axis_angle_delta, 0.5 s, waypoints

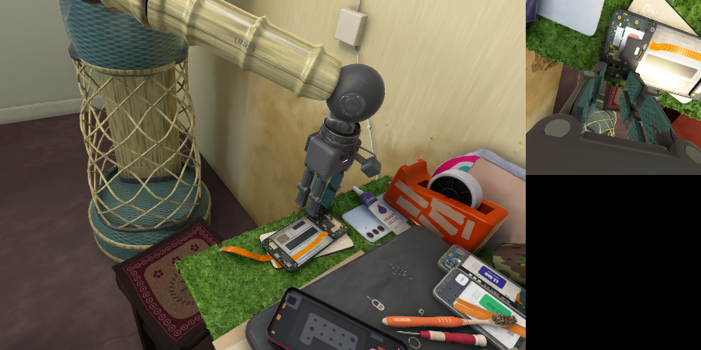R 791 387 36, -6 -3 -100, 45 -89 0, 31. Camera 1207 126 455, -74 26 -62, 24 96 11

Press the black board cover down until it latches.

position: 4.7 1.3 0.2; rotation: 0.43 -0.90 0.03 14.4; gripper: 0.0
